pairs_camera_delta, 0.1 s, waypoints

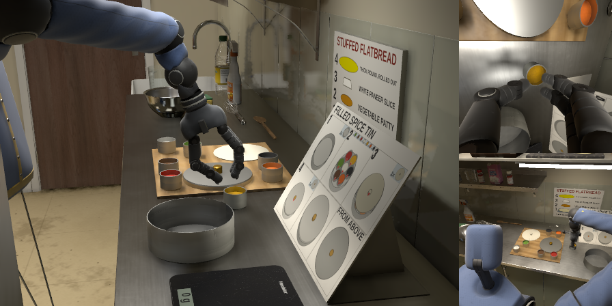R -11 47 1390, 38 87 30, 92 -38 -5, 21, tips 0 -23 176, 15 21 178, -15 21 178. Base. Camera 560, -1 -95 -30

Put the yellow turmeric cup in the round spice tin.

position x=+2 y=+16 z=+7 rotation rx=+0.2 ry=+0.0 rz=-0.3 grip=-1 thumb thumb_x=+0 thumb_y=+0 thumb_z=+0 index index_x=+0 index_y=+0 index_z=+0 middle middle_x=+0 middle_y=-1 middle_z=+0 | base forward=+0 left=+0 turn_left=+0.0
